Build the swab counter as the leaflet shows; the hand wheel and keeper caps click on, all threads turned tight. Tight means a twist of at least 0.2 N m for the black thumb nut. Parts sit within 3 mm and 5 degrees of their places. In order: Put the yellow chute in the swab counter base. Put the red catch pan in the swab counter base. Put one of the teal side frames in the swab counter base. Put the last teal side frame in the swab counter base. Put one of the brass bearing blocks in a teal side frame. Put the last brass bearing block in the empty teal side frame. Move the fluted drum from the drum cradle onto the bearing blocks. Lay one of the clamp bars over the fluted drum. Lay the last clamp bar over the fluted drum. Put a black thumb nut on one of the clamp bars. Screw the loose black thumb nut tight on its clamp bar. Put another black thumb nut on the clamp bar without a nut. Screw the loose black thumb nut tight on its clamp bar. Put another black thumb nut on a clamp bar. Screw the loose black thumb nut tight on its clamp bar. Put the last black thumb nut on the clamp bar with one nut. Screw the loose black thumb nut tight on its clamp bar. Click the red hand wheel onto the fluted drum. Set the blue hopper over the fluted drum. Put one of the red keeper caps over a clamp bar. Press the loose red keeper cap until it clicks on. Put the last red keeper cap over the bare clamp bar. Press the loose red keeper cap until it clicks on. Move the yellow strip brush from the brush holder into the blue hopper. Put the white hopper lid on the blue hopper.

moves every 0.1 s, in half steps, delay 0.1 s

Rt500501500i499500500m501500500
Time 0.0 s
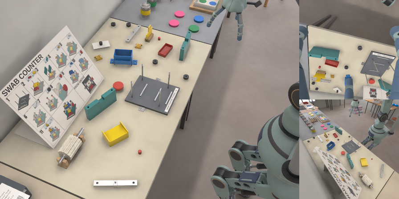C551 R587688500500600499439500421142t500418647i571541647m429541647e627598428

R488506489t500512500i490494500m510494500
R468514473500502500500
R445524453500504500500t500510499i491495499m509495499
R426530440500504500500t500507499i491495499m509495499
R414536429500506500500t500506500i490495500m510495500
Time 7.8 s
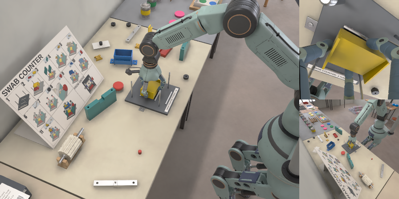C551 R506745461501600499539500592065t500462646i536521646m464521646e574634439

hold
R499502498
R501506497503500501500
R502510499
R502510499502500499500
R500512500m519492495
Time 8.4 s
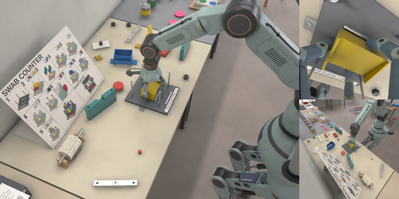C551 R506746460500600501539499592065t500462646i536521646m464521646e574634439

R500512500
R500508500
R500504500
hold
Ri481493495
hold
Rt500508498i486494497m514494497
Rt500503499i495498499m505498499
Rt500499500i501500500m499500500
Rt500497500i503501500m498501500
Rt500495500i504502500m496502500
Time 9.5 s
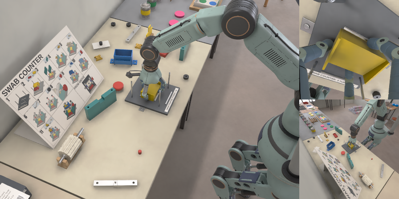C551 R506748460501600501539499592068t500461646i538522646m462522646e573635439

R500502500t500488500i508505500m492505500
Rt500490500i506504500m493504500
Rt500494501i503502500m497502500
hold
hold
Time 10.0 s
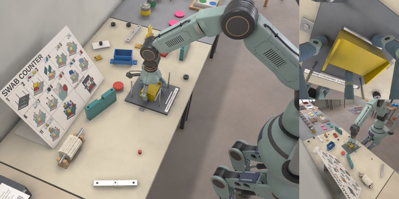C551 R506749460501600501539499592086t500449647i545526646m455526646e573635439

R500496500
R500482500
R500468500
R500458500
R500460500
R500472500
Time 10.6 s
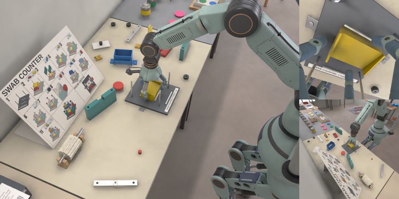C551 R506741460500600501539499592086t500449647i545526646m456526646e576631438

hold
hold
hold
R501478504500492500500t500512500i489494500m510494500
R504454511500484500500
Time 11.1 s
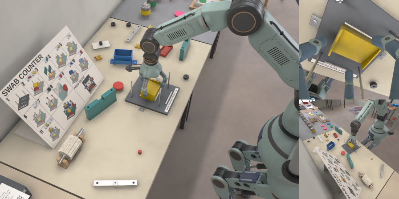C551 R506737461501600501536499593082t500452647i543524646m457525647e577630438

R510442530500476500500t500512500i489494500m510494500
R519440551499468498500t500513500i490494500m510494500
R525450578499460498500t500513500i490494500m510494500
R529468596499452498500t500513500i490494500m510494500
R532486605500446500500t500506500i490494500m510494500
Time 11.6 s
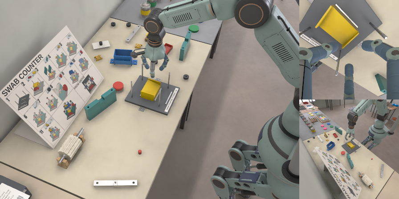C551 R511724477501600500504500600042t500473647i526515647m473515647e582626443

R531504608500442500500t500506500i491495500m509495500
R527522603500442500500t500504500i496498500m505498500
R525536603500440500500t500502500m501500500
R524546599500440500500t500505498i494497498m506497498
R527552594500442500500t500501500i499500500m501499500
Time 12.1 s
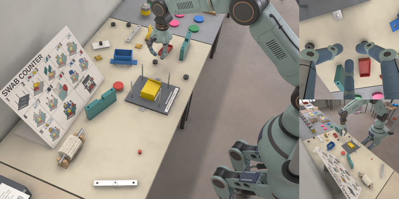C551 R518730505500600499451501587026t500480647i518511646m481511646e583636457

R530554593500444500500t500505498i494497497m506496497
R534550592502448499500t500499501i501500501m499500501
R535544588502454499500
R534538579500462500500
R528530560501474502500t500499500
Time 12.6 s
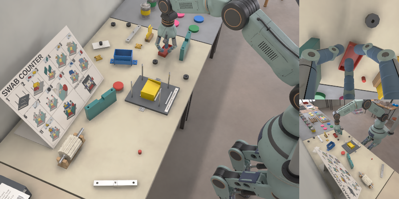C551 R527743530501600498417502556023t500481647i517510647m483510647e583652471

R517522541503484501500
R509510520502492499500
hold
R501500502
R500500500
R500502500
R498514501
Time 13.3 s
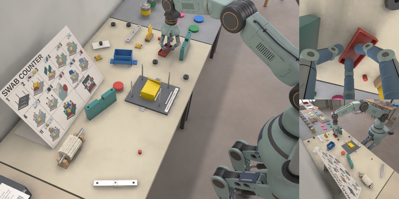C551 R530746535501600499413501550023t500480647i517510647m483510647e584657474

R498528501500502500500
R500528500
R500520500
R500510500
hold
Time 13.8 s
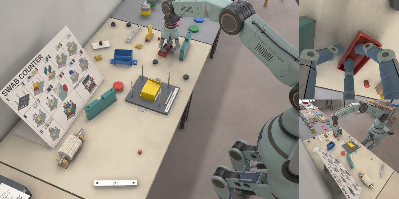C551 R529752535501600499414501551023t500480647i517510647m483510647e584660475

hold
Rt500505500i495498500m505497500
hold
Rt500505500i495497500m505497500
Rt500505500i495497500m505497500
Rt500505500i495497500m505497500
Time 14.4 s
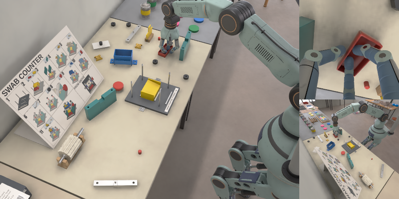C551 R529752535501600499414501551013t500486647i512507647m488507647e584660475

Rt500505500i495497500m505497500
Rt500501500i495497500m505497500
Ri499499499m506497499
Rt500506497i494496496m506496496
Rt500512494i489493492m511493492
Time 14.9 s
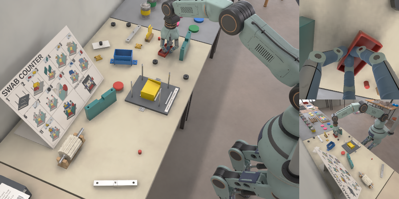C551 R529752536501600499414501551004t500488647i508505647m493504648e584660475

R499498498t500516492i483490489m514490489
R498480494i485490490
R498456486
R495434464500498500500t500513493
R491422440500496500500
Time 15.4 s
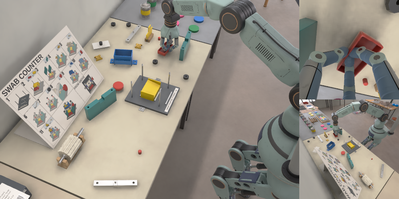C551 R529745533501600499414501551000t500490646i506504646m494504646e584652472

R489420421
R490426411500496500500
R493438401
R498450396499496498500
R499460393499496498500
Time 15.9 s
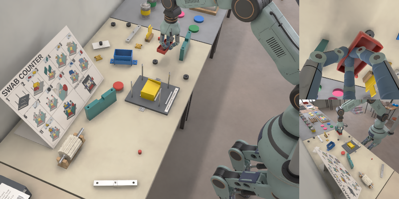C551 R527726510500600500412500548000t500490646i506504646m494504646e588629456

R498462389497496499500
R499462393498496501500i486489490m513490490
R499460395498494501500
R498450396497494499500
R495442401497496499500
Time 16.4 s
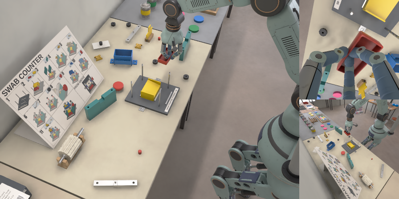C551 R527715480500600500410500543000t500490647i506504646m494504646e596614439

R493446414499496498500
R493454427
R492480442498498501500i487489490m512489491
R494514456498498501500
R495552470
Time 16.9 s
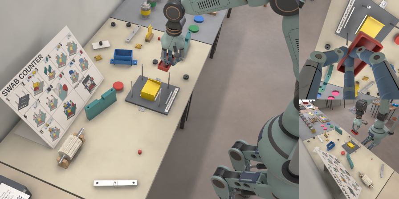C551 R526705459500600500409500541000t500490647i506504646m494504646e600609431

R496584480498498501500
R496604489498496501500
R498610494
R499606498
R500598500
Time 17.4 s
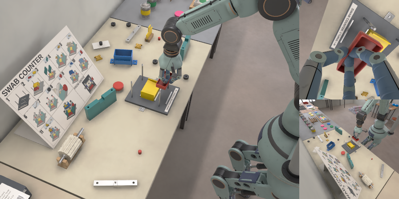C551 R525730455501600499408501539000t500490647i506504646m494504646e589617435

R500574500i487488490
R502554499
R501528502
hold
hold
